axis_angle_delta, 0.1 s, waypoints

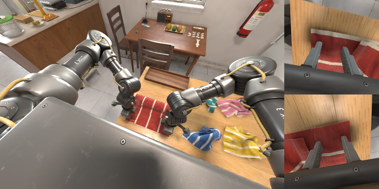R 309 -60 869, 0 0 -100, -100 -1 0, 42. L 308 190 868, 0 0 -100, 100 0 0, 42. Base. Camera 115 26 1495, 50 20 -84, 37 -93 0

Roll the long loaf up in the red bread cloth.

right position: -1.1 0.0 -1.2; rotation: -0.60 -0.76 -0.26 0.4; gripper: 4.3
left position: -1.1 0.0 -1.2; rotation: -0.56 -0.61 0.56 0.3
base: 0.0 0.0 0.1
